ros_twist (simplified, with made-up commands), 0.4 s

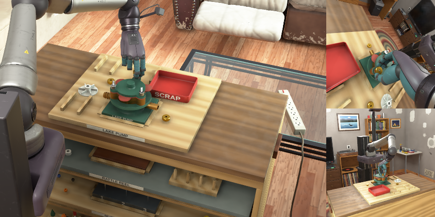R 563 -246 134, 9 4 -99, -94 -31 -10, 20, tips 16 29 124, 24 64 125, 6 63 125, -10 40 63, -21 39 56. Camera -941 -430 1107, 80 5 -60, 9 -100 3

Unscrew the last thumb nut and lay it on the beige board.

twist: {linear: {x: -0.001, y: -0.001, z: 0.000}, angular: {x: 0.02, y: 0.01, z: 2.20}}
gripper: {position: 0.005}
thumb: {thumb_x: -0.001, thumb_y: 0.008, thumb_z: -0.003}
index: {index_x: 0.000, index_y: -0.004, index_z: -0.001}
middle: {middle_x: 0.001, middle_y: -0.003, middle_z: 0.000}
ring: {ring_x: 0.000, ring_y: 0.000, ring_z: -0.009}
little: {little_x: -0.002, little_y: 0.002, little_z: -0.008}
